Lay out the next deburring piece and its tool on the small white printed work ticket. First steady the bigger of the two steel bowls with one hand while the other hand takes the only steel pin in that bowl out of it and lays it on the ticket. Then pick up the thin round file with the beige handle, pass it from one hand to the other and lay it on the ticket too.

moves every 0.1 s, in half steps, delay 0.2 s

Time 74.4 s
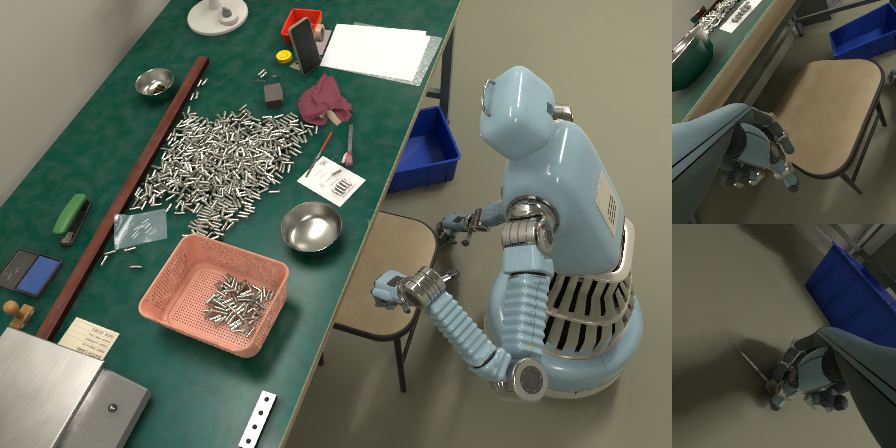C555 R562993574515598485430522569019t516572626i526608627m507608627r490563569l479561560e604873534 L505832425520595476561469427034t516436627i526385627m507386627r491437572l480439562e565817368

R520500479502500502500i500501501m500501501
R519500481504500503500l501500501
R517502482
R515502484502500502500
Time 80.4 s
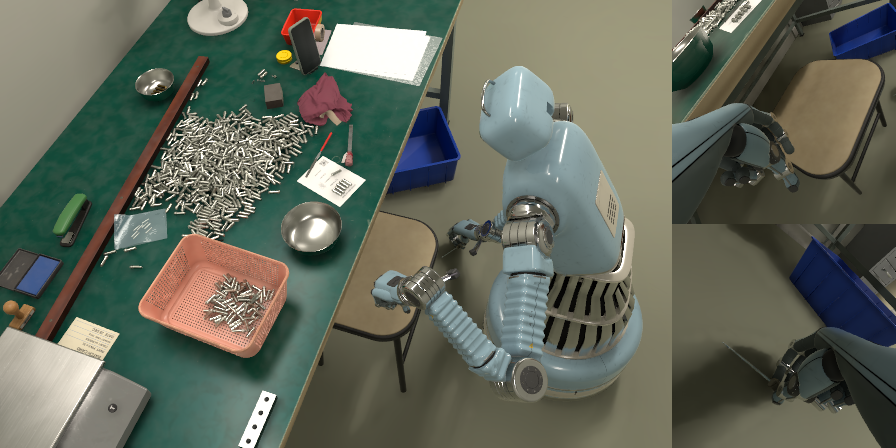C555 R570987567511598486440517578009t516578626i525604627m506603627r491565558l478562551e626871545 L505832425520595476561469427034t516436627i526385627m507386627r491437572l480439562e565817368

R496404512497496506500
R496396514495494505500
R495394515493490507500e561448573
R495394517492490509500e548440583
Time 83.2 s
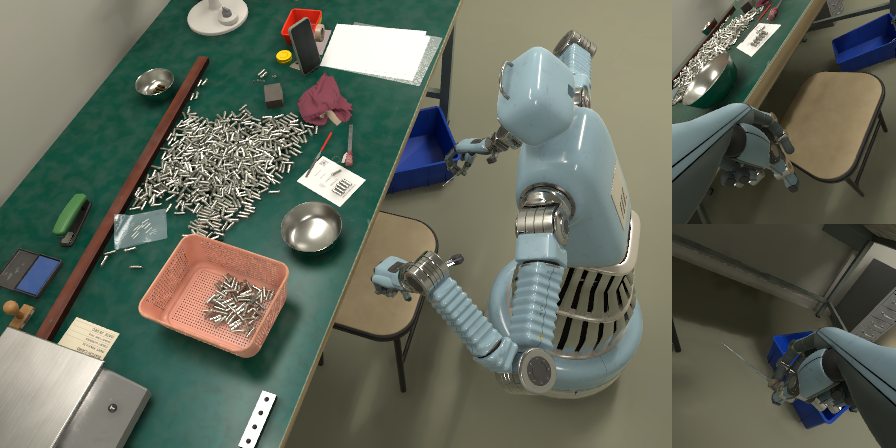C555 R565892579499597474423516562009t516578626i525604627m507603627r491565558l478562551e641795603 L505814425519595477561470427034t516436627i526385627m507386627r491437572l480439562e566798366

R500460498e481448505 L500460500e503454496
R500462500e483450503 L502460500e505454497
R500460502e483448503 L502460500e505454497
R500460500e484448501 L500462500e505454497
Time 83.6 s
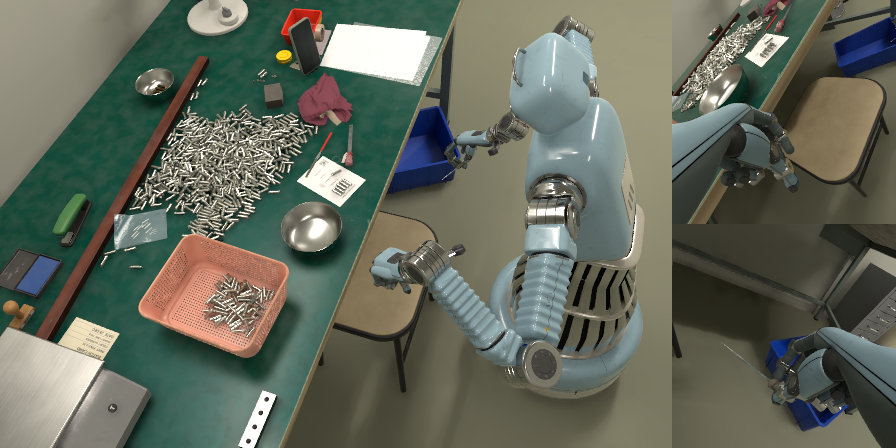C555 R565883579499597474423516562009t516578626i525604627m507603627r491565558l478562551e637783605 L505805425518595477561470427034t516436627i526385627m507386627r491437572l480439562e566788365

R500460498e484448501 L500460498e505454497
R500458500e482446501 L500458500e503452496
R502462500e484448499 L500462500e502454498
R502460500e484446499 L500460500e502454498
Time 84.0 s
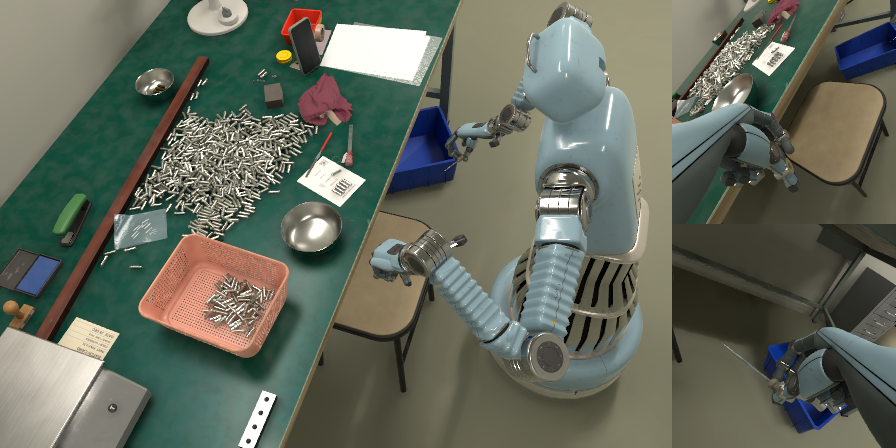C555 R564874579499597474423516562009t516578626i525604627m507603627r491565558l478562551e633771605 L505796425518595477561470427034t516436627i526385627m507386627r491437572l480439562e567777365

R500458500e482446499 L502458500e502452498
R500462500e482450497 L500462500500500500500e502454498
R502460500e482446497 L500460500e502452498
R502458500e480444497 L500458500500500500500e502450498
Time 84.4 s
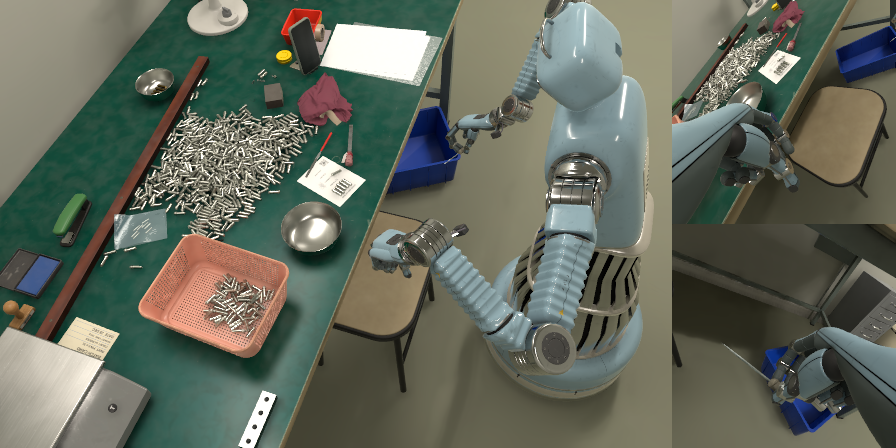C555 R565865579499597474423516562009t516578626i525604627m507603627r491565558l478562551e629760604 L505787425519595476561470427034t516436627i526385627m507386627r491437572l480439562e568766364

R500460498e481446495 L500460500e502452498
R500462500e479448495 L500462500e504454499
R502468500e481452493 L500468500500500500500e504456499
R502478498e483464493 L500478500e504466499
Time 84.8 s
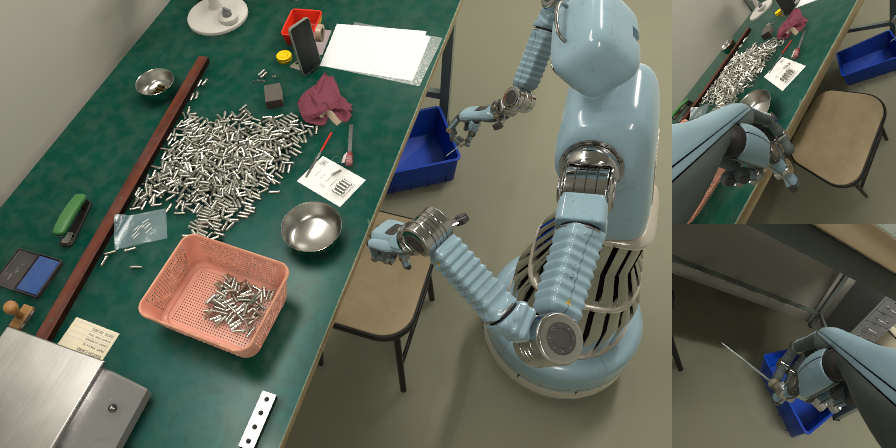C555 R565856579499597474423516562009t516578626i525604627m507603627r491565558l478562551e625748603 L505778425519595476561470427034t516436627i526385627m507386627r491437572l480439562e568755364

R502488500498500498500e488478496 L500488500500500500500
Re494490499
hold
L500498500500500500500
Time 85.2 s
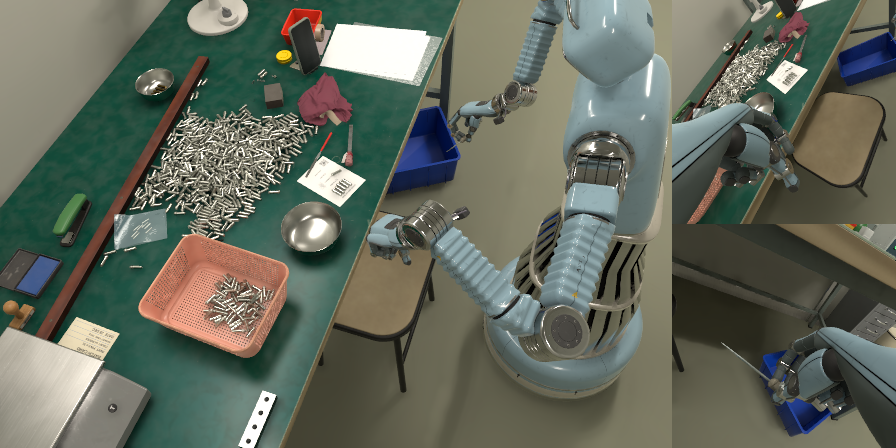C555 R565854579500596473423517561009t516578626i525604627m507603627r491565558l478562551e622743602 L505776425519595476561469427034t516436627i526385627m507386627r491437572l480439562e569750364

L500498500
hold
R500494500 L500492502502500498500t500495501i500505500m500505500
R500478500497498504500 L494478509505498497500
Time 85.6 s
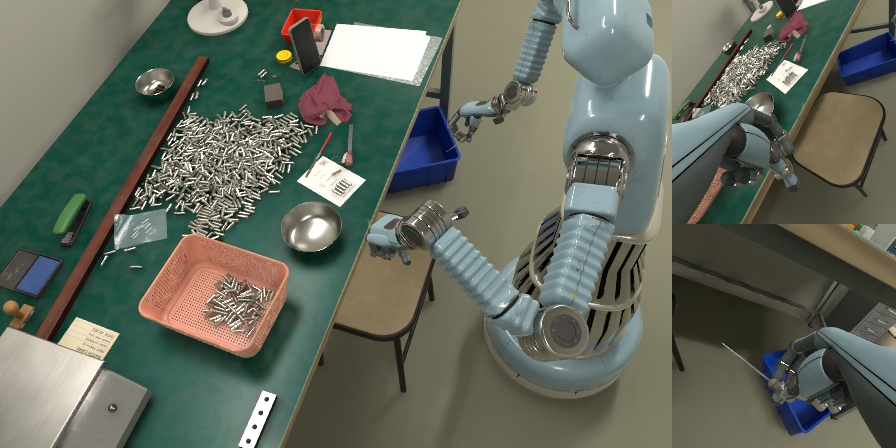C555 R565853579500596473423517561009t516578626i525604627m507603627r491565558l478562551e622743602 L505776425520595476561469427034t516436627i526385627m507386627r491437572l480439562e569750364

R500458502493498505500 L489466520509496493500t500496500i500505500m500505500
R502438502487496508500 L482458538516494490500t500497500i500505500m500505500
R502422502482494511500 L475456555522492487500t500497500i500501500m499500500
R500408502478494513500 L471458566527490486500t500493500i499503500m499503500r500500498l500500499
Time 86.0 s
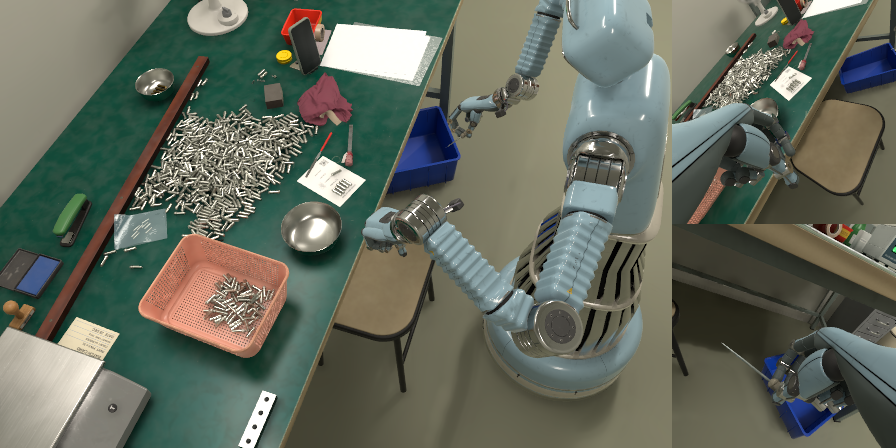C555 R565845579497595468421518559009t516578626i525604627m507603627r491565558l478562551e628736603 L503769430525595484561471426023t516431627i526391627m507392627r491437572l480439562e564746365

R498400502475494514500 L472464573529488484500t500499499i500501500m500500501r499500500l500500501
R498400502471494516500 L472472573531488483500t500497499i500504500m500504500r500500498l501500499
R495406503471494518500 L475480567529488484500t499504500i500501500m500501500r500500501l501500501
R496426501477494515500 L484488552522492487500t500503499
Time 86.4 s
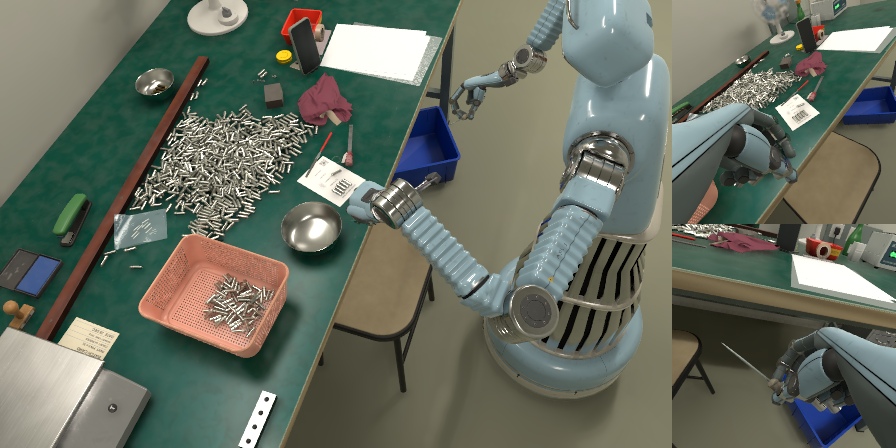C555 R564823578489586451417519552009t516578626i525604627m507603627r491565558l478562551e644719601 L497761447538592506564479426015t517425627i526394627m507393627r490437571l479439562e554743371

R498446500482496509500 L487492541518494491500m500499500
R496452499484496510500t501506498i499494498 L488492535517494493500
R494454501484496510500 L490494535517494493500
R494456501485496508500 L491494533515494492500
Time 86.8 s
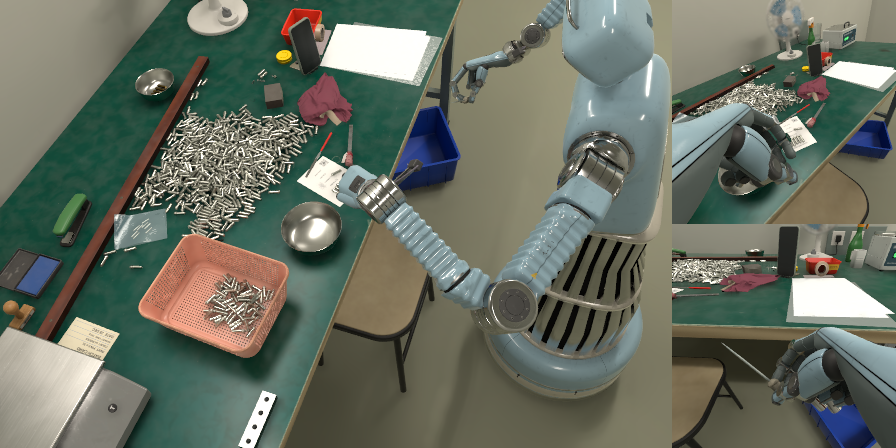C555 R563809578484577439413519546009t516578626i525604627m507603627r491565558l478562551e652712597 L494759457545587521566484427018t516428626i525394627m507394627r491437572l480439563e548746376

R494460499485498508500 L491496531513494492500
R492460497486498510500 L491496531513494492500
R492454497484496510500 L491496533516494490500
R486438496478494513500 L488494547522492487500
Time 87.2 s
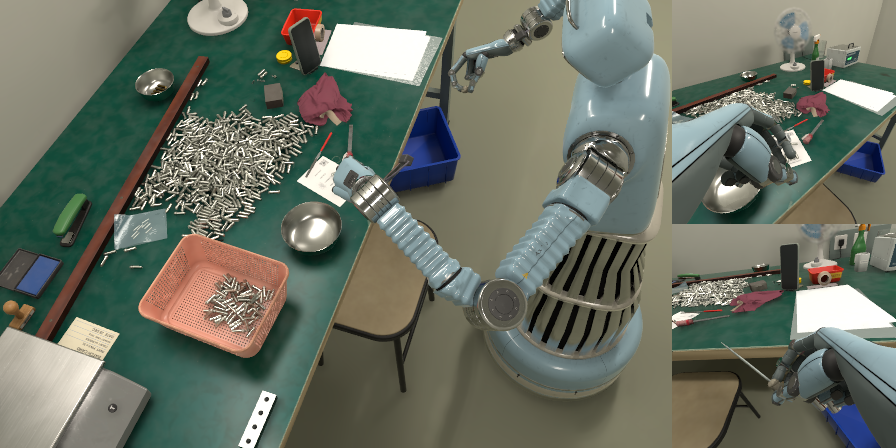C555 R562800578481570431411518543009t516577626i525603626m507602626r491565558l478562551e655709595 L492758464549581531568487428018t516428626i525394627m507394627r491437572l480439563e546749378

R481424495471492516500 L485494558527488486500
R475420494469492515500 L484496564527488484500
R469422491471492516500 L485496567529488482500
R458424487471492518500 L487498567529488482500
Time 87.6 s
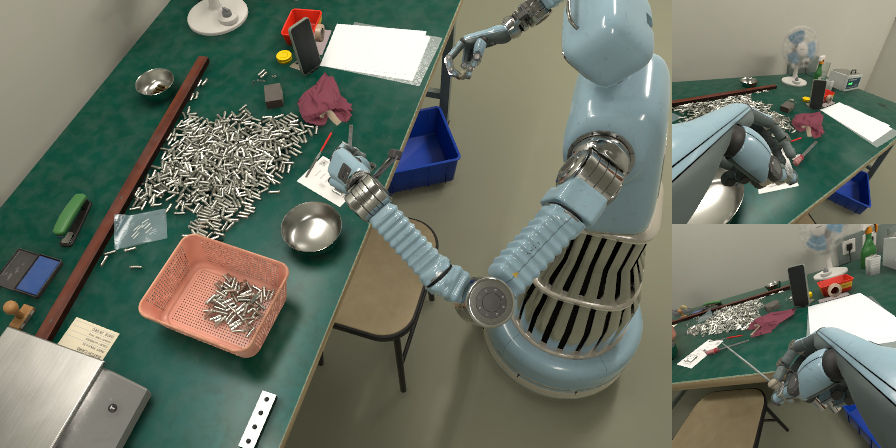C555 R557783576479552418407515534009t516577626i525603626m507602626r491565558l478562551e656705593 L489756478555567550572492431018t516428626i525394627m507394627r491437572l480439563e542757385

R448428486469494517500 L487500567529488482500
R434438483469494517500 L489502571529488482500
R423448477471494518500 L490502573529488482500
R415464474473494518500 L490502575529488482500
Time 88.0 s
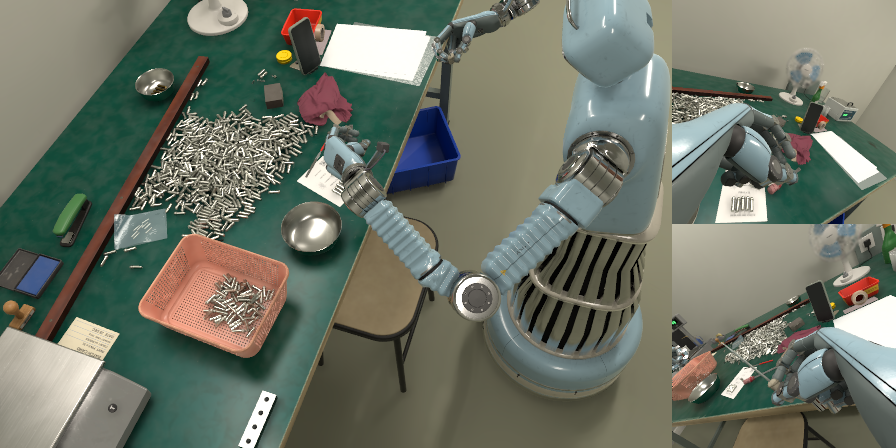C555 R546766573479530407404510525009t516577626i525603626m507602626r491565558l478562551e652709596 L486755494558546568577496436018t516428626i525394627m507394627r491437572l480439563e539767394

R407476473475494516500 L492502578529488482500
R403492472475496514500 L495506582529486482500
R402504470478498513500 L498506589529486484500
R403514470487500508500 L503506596529488484500
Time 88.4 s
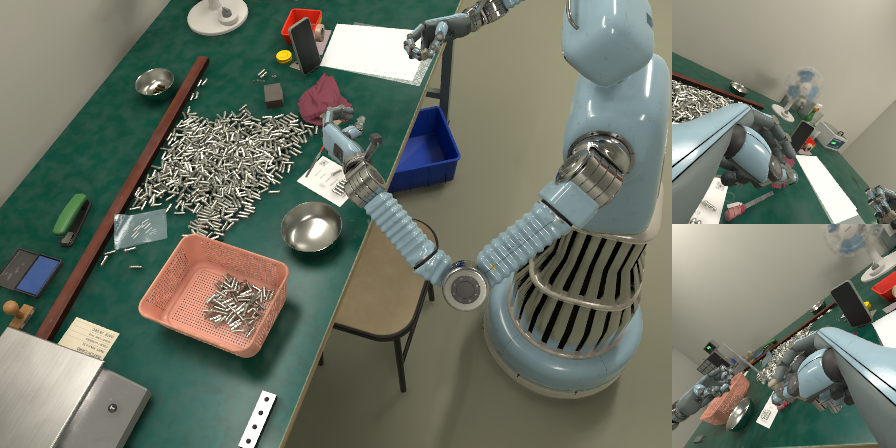C555 R526759566482508402402503518009t516577626i525603626m507602626r491565558l478562551e637723602 L484754513556521580582499443018t516428626i525394627m507394627r491437572l480439563e538777406

R405518471493500505500 L507506598527490484500
R413520472 L514506591516492490500
R425522474 L520506580507496497500
R445518479 L521502560
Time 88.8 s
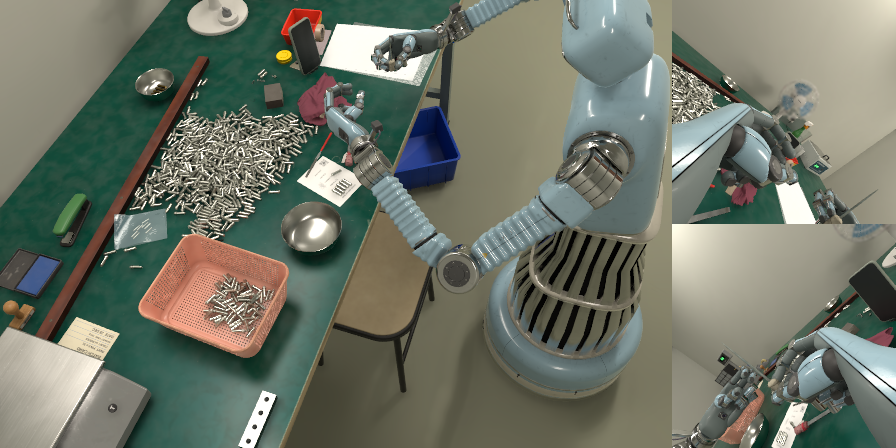C555 R505762560484499401401499516009t516577626i525603626m507602626r491565558l478562551e618737602 L485755534551501586586500449018t516428626i525394627m507394627r491437572l480439563e538784422

R462514486 L516502541
R481508493 L509502520
hold
hold
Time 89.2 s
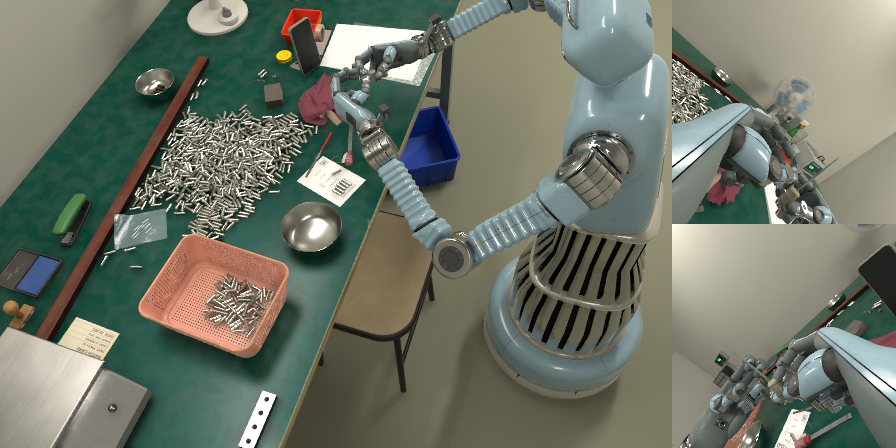C555 R496765556483500401401499517009t516577626i525603626m507602626r491565558l478562551e610742600 L488755544551500586586500449018t516428626i525394627m507394627r491437572l480439563e538786429

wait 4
L500500498
hold
hold
hold
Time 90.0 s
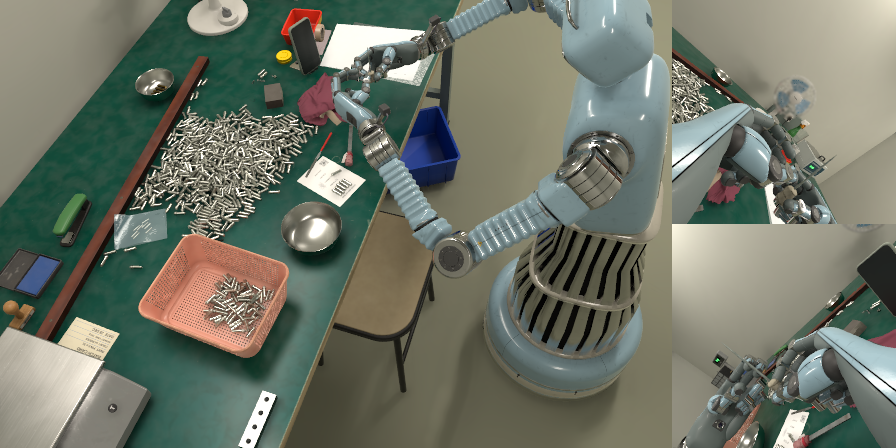C555 R496766557482500402402500518009t516577626i525603626m507602626r491565558l478562551e610742600 L488756544551500586586500449018t516428626i525394627m507394627r491437572l480439563e538786429

L505498509500500498500
L511498520499498496500
L516498529499498494500
L517498531501500494500
L518498527501500496500
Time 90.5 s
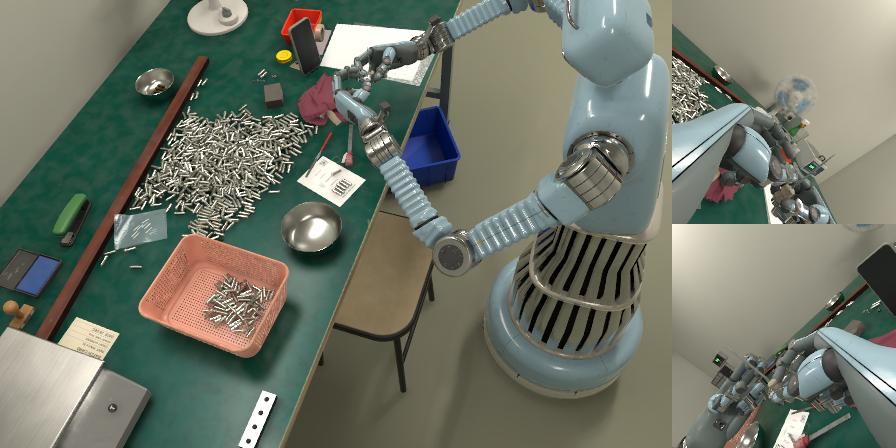C555 R496766557482500402402500518009t516577626i525603626m507602626r491565558l478562551e610742600 L490755547550499586586498450018t516428626i525394627m507394627r491437572l480439563e539787432

L515500523
L512498516
L508498511
hold
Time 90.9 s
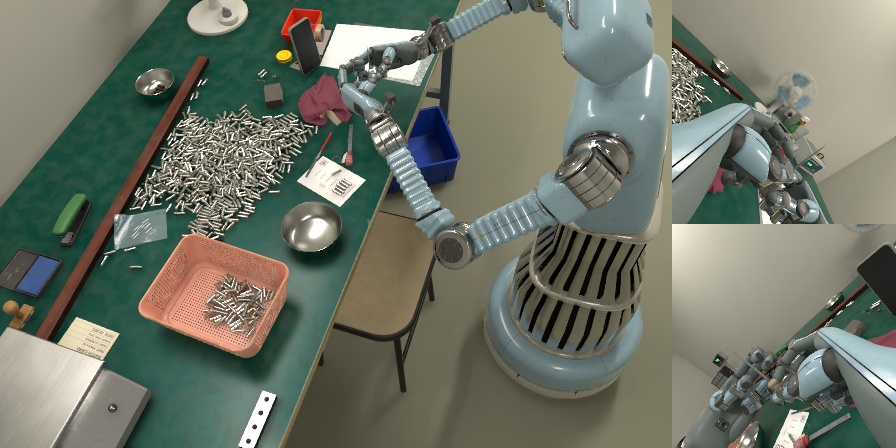C555 R496766557482500402402500518009t516577626i525603626m507602626r491565558l478562551e610742600 L493755552550498587586496450018t516428626i525394627m507394627r491437572l480439563e540788437

L502500502
hold
hold
Lt500496501i500504500m500505500
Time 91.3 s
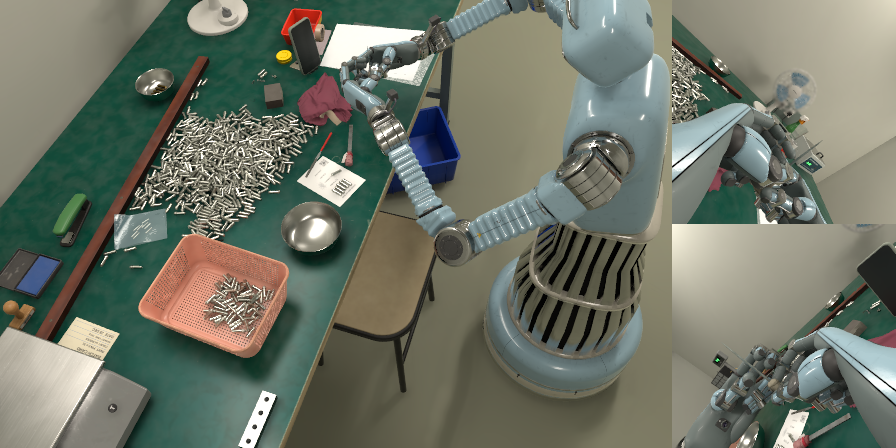C555 R496766557482500402402500518009t516577626i525603626m507602626r491565558l478562551e610742600 L494755554550498587586496450018t516428626i525394627m507394627r491437572l480439563e540788438

Lt500495500
L498500498t500494500i500504500m500505500
Lt500494499i500504500m500505500
Lt500497500i500504500m500505500
Lt500505500i500504500m500505500
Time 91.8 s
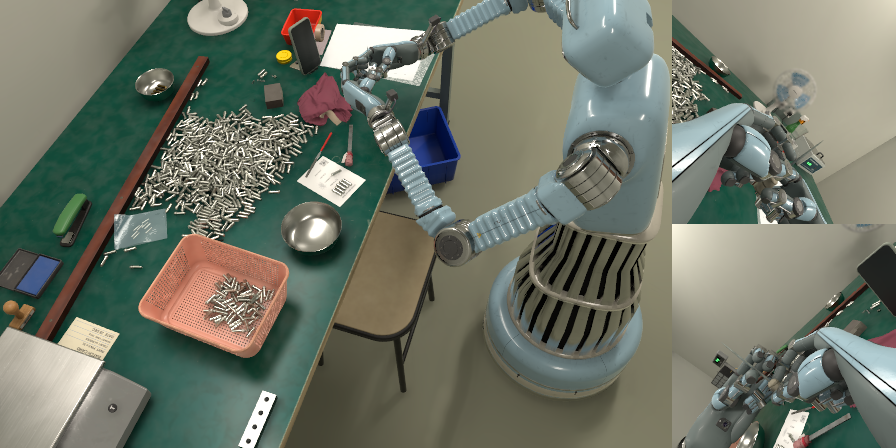C555 R496766557482500402402500518009t516577626i525603626m507602626r491565558l478562551e610742600 L493755554550498587586496450007t516423626i525399627m507400627r491437572l480439563e540788438

Lt500508501i500504500m500505500
Lt500507501i500504500
Lt500498500i500499500m500499500
Lt500494499i500499500m500500499r500500498l500500499
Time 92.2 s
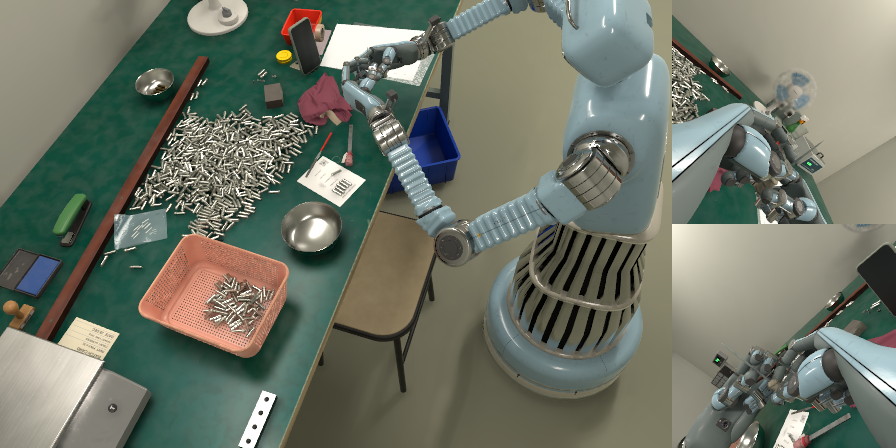C555 R496766556483500402402500517009t516577626i525603626m507602626r491565558l478562551e610742600 L493755554550498587586496450007t516428627i525404627m507406627r491437572l480439563e540788438

Lt500492498i500500499m500501499r500501496l501500497
Lt500494498i500502499m500503499l501500496
Lr500500496l501500496
Lr500500496l501500497
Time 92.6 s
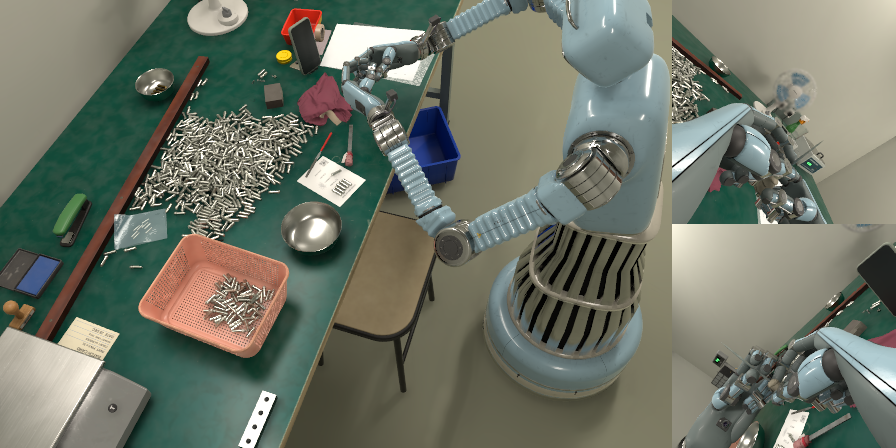C555 R496766557482500402402500518009t516577626i525603626m507602626r491565558l478562551e610742600 L493755554550498587586496450001t516422626i525404626m507405627r491438569l480439560e540788438

Lr499500496l501500497
Lr499500496l500500497
Lr499500496l500500497
Lr500500496l500500497
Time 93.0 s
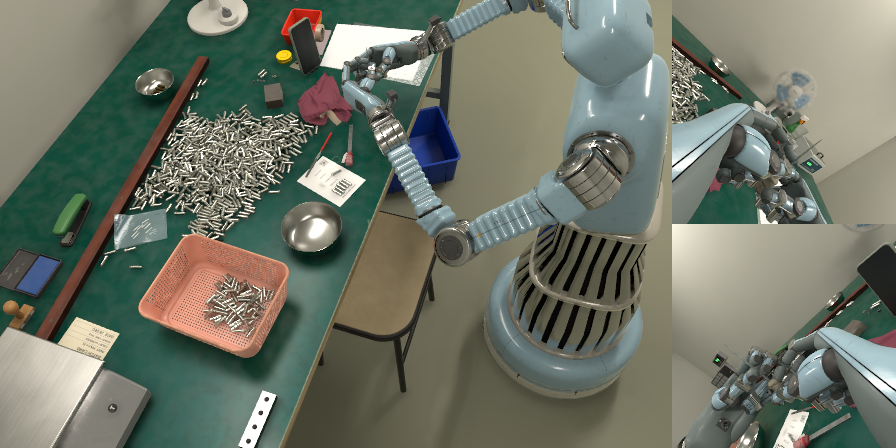C555 R496766557482500402402500518009t516577626i525603626m507602626r491565558l478562551e610742600 L493755554550498587586496450000t516421626i525404626m507406627r491438565l479439556e540788438

Ll500500497
Lr500499497l500499497
hold
Rt501505498i500496499m500497499 Lr499498498
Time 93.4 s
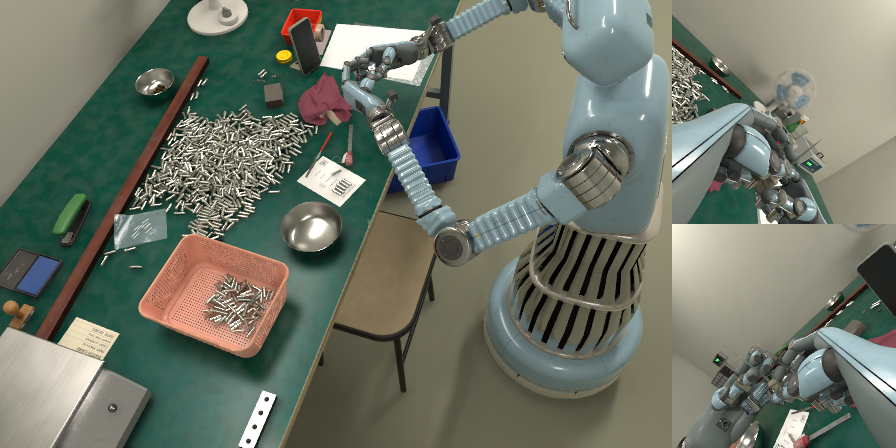C555 R496766557482500402402500518009t516577626i525603626m507602626r491565558l478562551e610742600 L493755554550498587586496450000t516421626i525404626m507406627r491438560l478438552e540788438

Rt500502500i500499500m500499500
Rt500499500i500501500m500501500 Lr499498499
Rt500497500i500503500m500503500
Rt500496501i500505500m500505500 Lr500498499
Rt500491499i500508500m500509500r500497504l501499505
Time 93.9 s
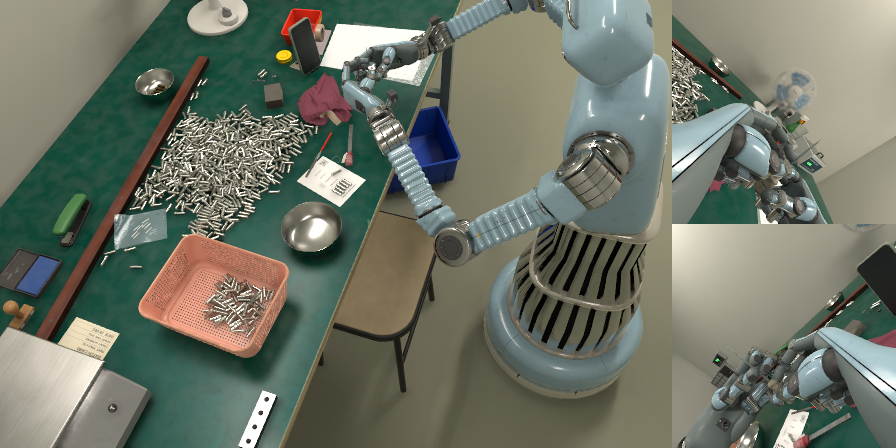C555 R496766557482500402402500518012t516576627i526604627m507603627r491565558l478562551e610742600 L493755554550498587586496450000t516421626i525404626m507406627r490437558l478437551e540788438

Ri500505501m500506501r500497506l501499504
Rt500495500r500500507l501499508
Rt501500500r500500505l501500505
Rt500500501l501501504
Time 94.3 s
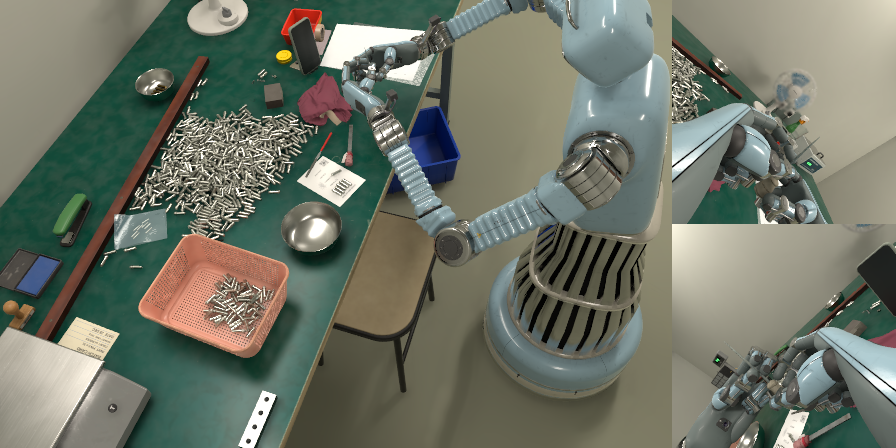C555 R496766557482500402402500518027t516568626i526612627m507611627r491562562l479561555e610742600 L493755554550498587586496450000t516421626i525404626m507406626r491435558l478437551e540788438

Rr500500503l501500502
Rt500500498l501500502
Rt500500499r500500503l501500502
Rr499500503l501500502
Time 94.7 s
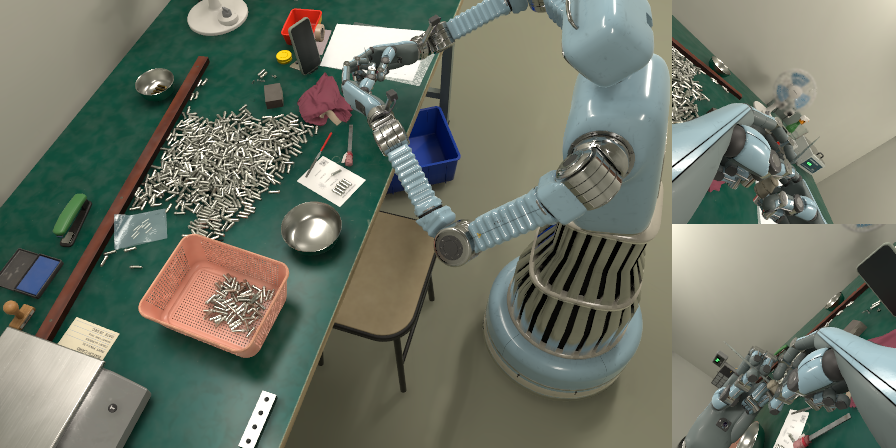C555 R496766557482500402402500518028t516567628i526611628m507611627r491563567l479561560e610742600 L493755554550498587586496450000t516421626i525404626m507406626r491435558l478437551e540788438

hold
Rr500500502
hold
R500498502
R504498515
R507500530 L500498498
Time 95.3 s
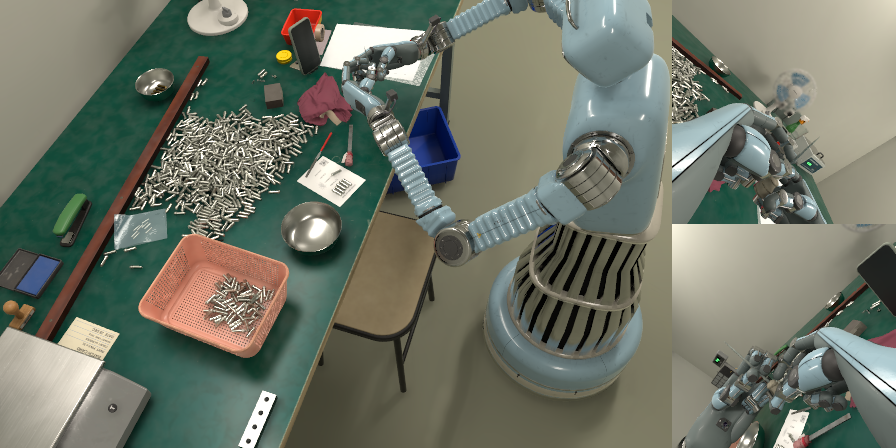C555 R496766557482500402402500518028t516567627i526611628m507611627r491563571l479561563e610742600 L493755554550498587586496450000t516421626i525404626m507406626r491435558l478437551e540788438

R514500549 L496500489
R520496566 L487500480498500500500
R526492577 L478500470491500503500
R533492582 L471502463483498507500e474470461
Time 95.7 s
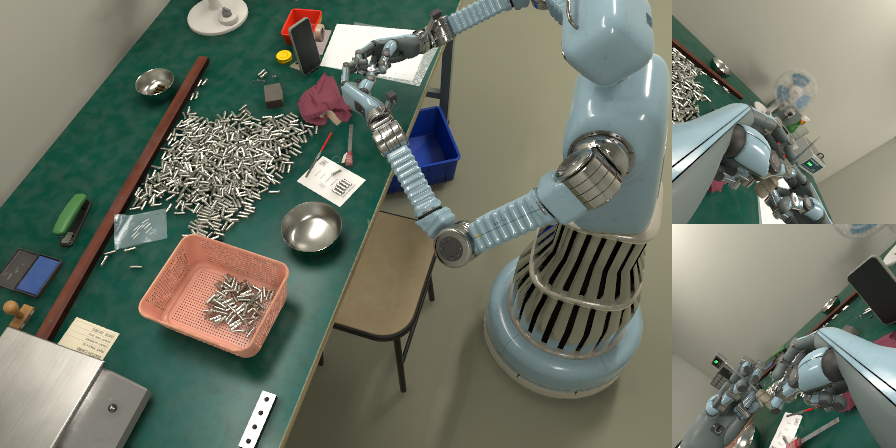C555 R499765567482500402402500518028t516567627i526611628m507611627r491563571l479561563e612739601 L492755552550498587586496450000t516421626i525404626m507406626r491435558l478437551e540788436

R537492575 L468504458476498512500
R535492562 L466502458469498515500
R529494547 L468502460467496515500
R523494534 L471504463467496515500
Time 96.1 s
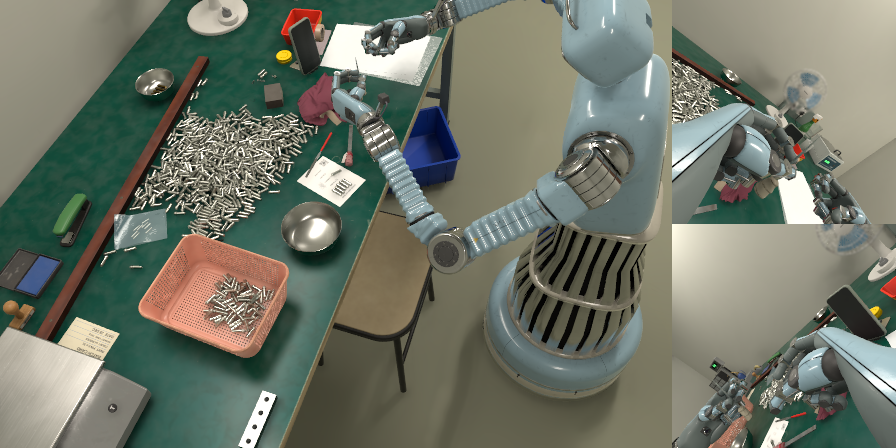C555 R506764584482500402402500518028t516567627i526611628m507611627r491563571l479561563e616736602 L485757543548518586588494452000t516421626i525404626m507406626r491435558l478437551e533780428

R512496516 L473508465465496515500
L473508469465496515500
L474508472467496515500
L476510472467496517500
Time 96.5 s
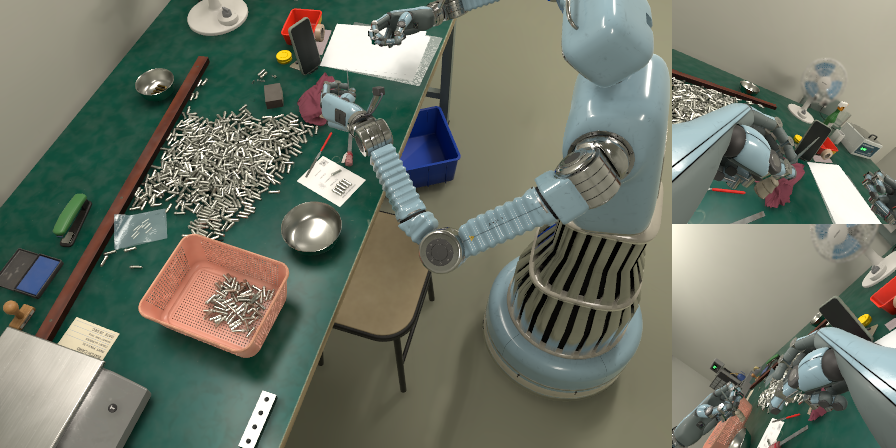C555 R509763588483500402402500517028t516567627i526611628m507611627r491563571l479561563e617736602 L478760535542544579590492457000t516421626i525404626m507406626r491435558l478437551e528770423

L478512474465498517500
L478512474465498515500
L479514476467496515500
L479516476467496515500
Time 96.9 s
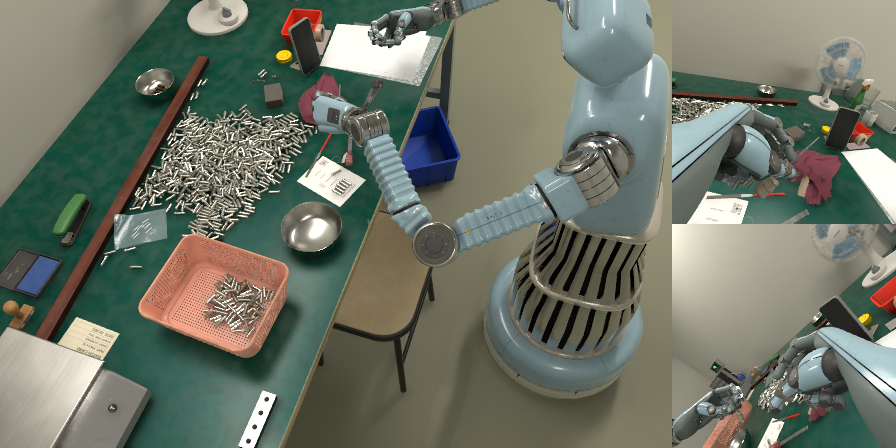C555 R509763588482500402402500518028t516567627i526611628m507611627r491563571l479561563e617736602 L472764528533568565592492461000t516421626i525404626m507406626r491435558l478437551e524761422

L481520479465496515500
L481522479465496515500
L481524481467496515500t501499500i499502500
L483528481467496515500
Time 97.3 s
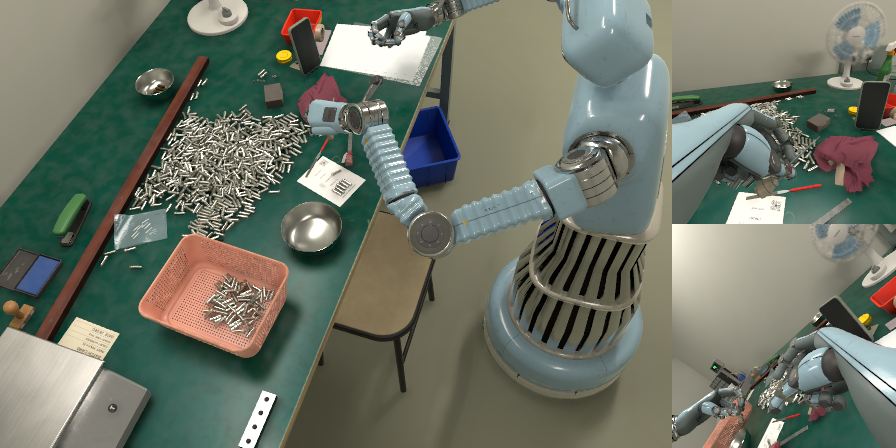C555 R509763588482500402402500518028t516567627i526611628m507611627r491563571l479561563e617736602 L467769523523586546594494466000t516421626i525404626m507406626r491435558l478437551e522755423

L485532481467496515500
L484534483467496517500
L484540485465498517500
L486548486467498515500
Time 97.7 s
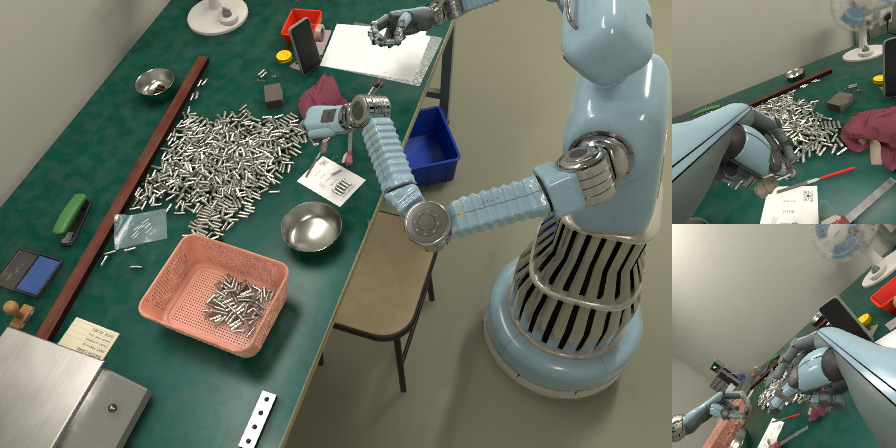C555 R509763588482500402402500518028t516567627i526611628m507611627r491563571l479561563e617736602 L463777517510597523595497470000t517422626i525405627m507407626r491435558l478437551e521752427

L486560486474496512500e499506516
L488568488478498509500
L491566491
L495562493498500502500
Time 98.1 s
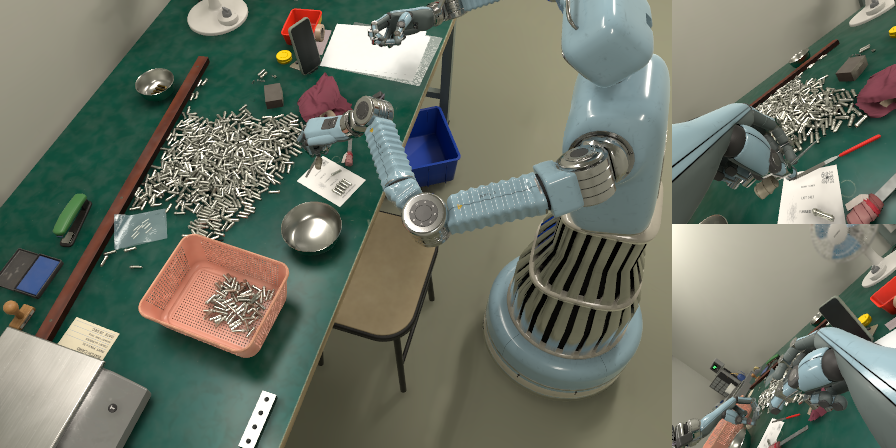C555 R509763588482500402402500518028t516567627i526611628m507611627r491563571l479561563e617736602 L459790513501600501596499472000t517422626i525405627m507407626r491435558l478437551e521754430

L497550493t500498499
L500538498
L502526500
L500516500
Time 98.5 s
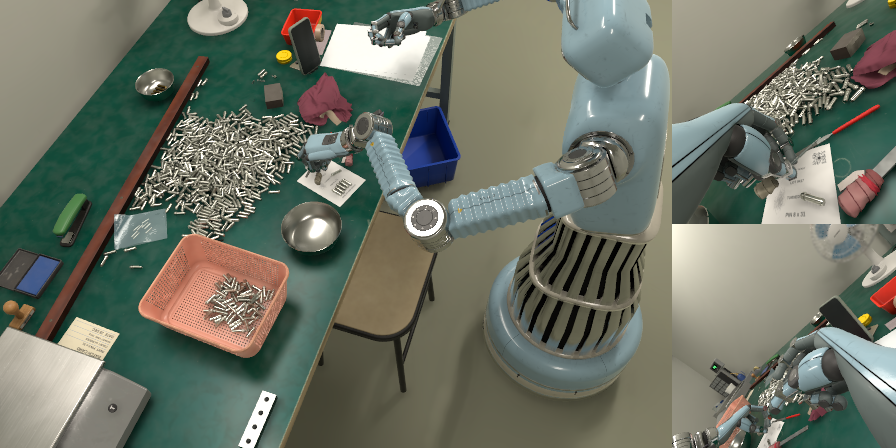C555 R509763588482500402402500518028t516567627i526611628m507611627r491563571l479561563e617736602 L458801512500600500596500472000t517422626i525405627m507407626r491435558l478437551e522758430

hold
hold
L502498500
hold
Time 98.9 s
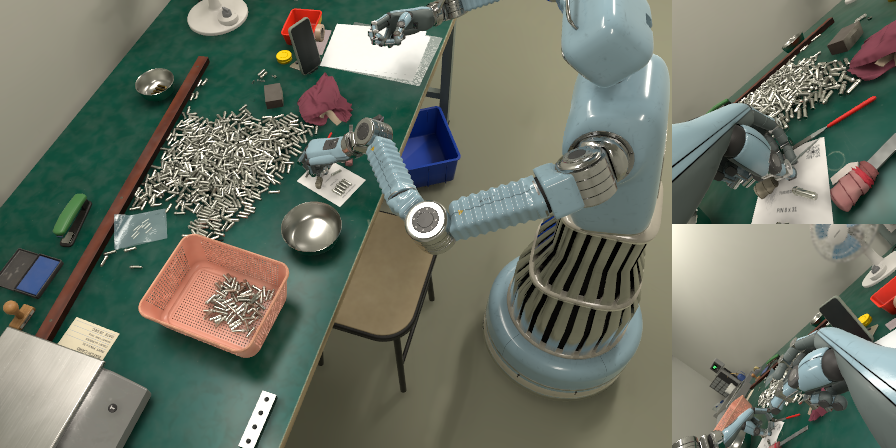C555 R509763588482500402402500518028t516567627i526611628m507611627r491563571l479561563e617736602 L458804512500600500596500472000t517422626i525405627m507407626r491435558l478437551e523761430

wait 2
Lt500499500i500501500m500501500
Lt500501500i500501500m500501500
Lt500502500i500498500m500498500
Lt500503500i500496500m500496500
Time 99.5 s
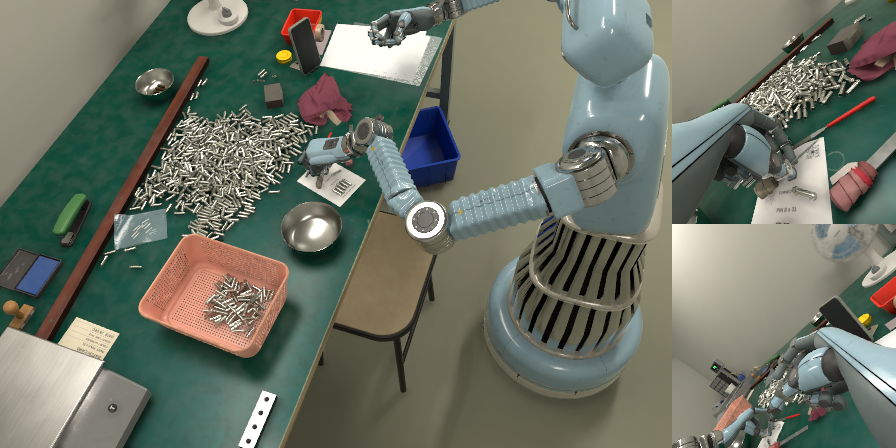C555 R509763588482500402402500518028t516567627i526611628m507611627r491563571l479561563e617736602 L458804512500600500596500472001t517423626i525405627m507407627r491435558l478437551e523761430

Lt500503500i500496500m500496500
Lt499507501i500492500m500492500r500500502l500500502
Lt500501501m500491500r500503505l501501505
Lt500500499i501495500r500501508l501501504
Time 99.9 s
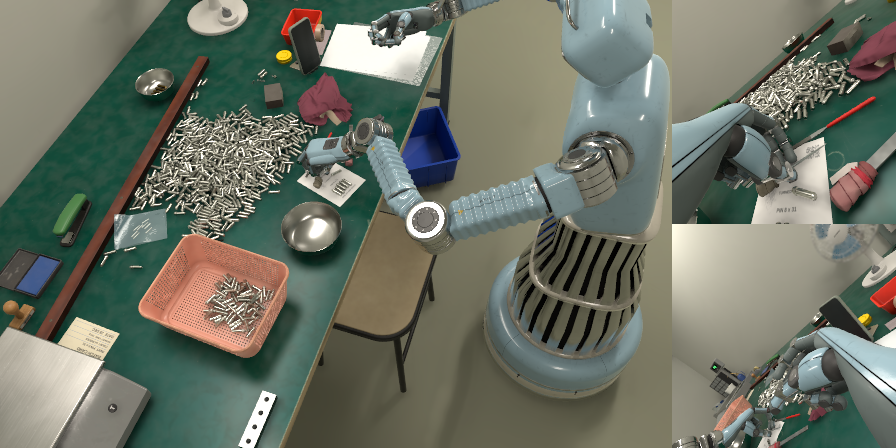C555 R509763588482500402402500518028t516567627i526611628m507611627r491563571l479561563e617736602 L458804512500600500596500472010t517427626i525400627m507401627r491435558l478437551e523761430

Lt500498499i501497500r500501505l501501507
Lt500500499l501500504
Lr499499504
Lr499498504l501500502
